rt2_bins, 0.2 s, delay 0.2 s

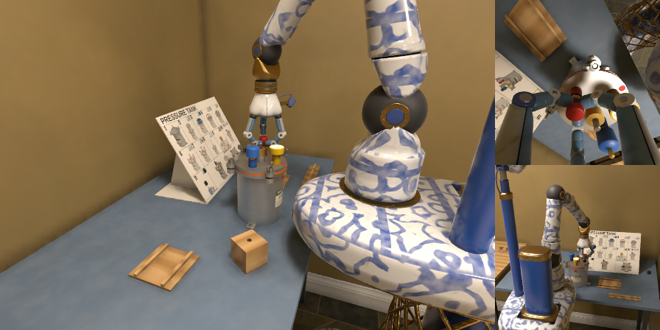R 354 -130 197, 0 -1 -100, -36 93 -1, 11, tips 0 -15 131, 9 5 131, -12 7 131. Base. Camera 148 609 453, 30 -87 -38, -94 -33 0

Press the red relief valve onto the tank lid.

0 128 128 130 128 128 128 225 128 127 128 129 128 128 127 128 128 128 128 128
